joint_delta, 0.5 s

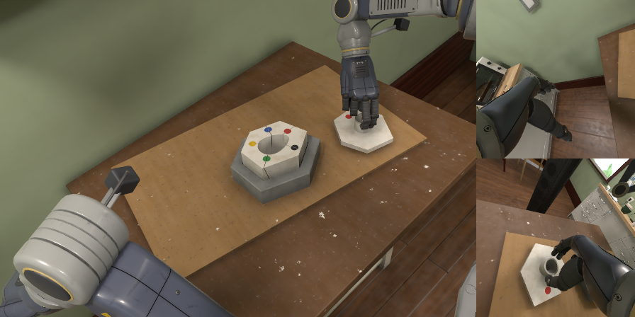R joints 96 64 -101 68 95 -97 -135, 252 -467 69, 0 0 -100, -35 94 0, 44, tips 15 17 124, 24 76 126, 6 76 125, -10 40 66, -21 39 60. L joints -3 33 0 106 -2 -102 3, 523 173 265, 0 0 -100, -100 0 0, 96, tips 15 12 123, 21 -106 124, 4 -106 125, -13 -107 122, -28 -104 102. Torso joints 676. Base. Camera 184 305 755, 33 -61 -72, -93 -33 -14

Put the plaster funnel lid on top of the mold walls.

R493483494476487514484476t500507500i500491500m500493500r500500500l500500500 B500500500
